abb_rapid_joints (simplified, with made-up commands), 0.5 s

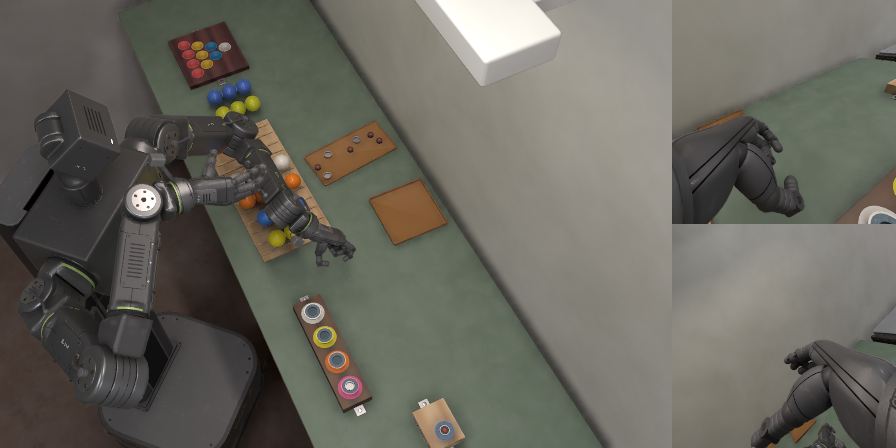R joints 118 29 -68 129 -116 62 -26, 345 112 585, 2 96 -28, 100 -3 -4, 81, tips 13 -10 103, 18 89 104, 3 90 105, -11 90 102, -24 88 86. L joints 12 47 -31 124 14 -74 93, 487 214 98, 26 -39 -89, -81 -59 2, 20, tips 13 -16 91, 14 -62 92, 5 -36 62, -8 -34 56, -18 -33 50. Torso joints 818. Base. Camera 844 -605 1729, -21 48 -85, 94 34 -3
T_ROB_R: MoveAbsJ [118.3,28.7,-68.0,129.0,-116.4,62.4,-26.4], v10, fine, tool0;
T_ROB_R: g_MoveTo 80.6;
T_ROB_R: Set_thumb [12.5,-10.3,103.3];
T_ROB_R: Set_index [17.8,89.0,104.3];
T_ROB_R: Set_middle [3.3,89.6,105.3];
T_ROB_R: Set_ring [-10.6,89.9,102.2];
T_ROB_R: Set_little [-23.6,87.9,85.8];
T_ROB_L: MoveAbsJ [11.5,46.9,-30.6,124.4,13.9,-73.8,92.9], v10, fine, tool0;
T_ROB_L: g_MoveTo 20.5;
T_ROB_L: Set_thumb [13.4,-16.2,90.8];
T_ROB_L: Set_index [13.6,-62.3,91.6];
T_ROB_L: Set_middle [5.3,-36.3,62.1];
T_ROB_L: Set_ring [-8.3,-33.6,55.7];
T_ROB_L: Set_little [-17.6,-33.0,50.1];
Set_torso [818.4];
Set_base [0.0,0.0,0.0];

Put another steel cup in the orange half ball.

T_ROB_R: MoveAbsJ [118.3,28.7,-68.0,128.9,-116.4,62.4,-26.5], v10, fine, tool0;
T_ROB_L: MoveAbsJ [-21.2,72.4,-6.0,130.0,19.2,-61.4,108.2], v300, fine, tool0;
T_ROB_L: g_MoveTo 20.3;
T_ROB_L: Set_thumb [13.9,-16.0,91.3];
T_ROB_L: Set_index [13.7,-61.5,91.5];
T_ROB_L: Set_middle [5.4,-36.3,62.2];
T_ROB_L: Set_ring [-8.3,-33.6,55.6];
T_ROB_L: Set_little [-17.8,-33.0,49.9];
Set_base [0.2,-0.1,0.0];
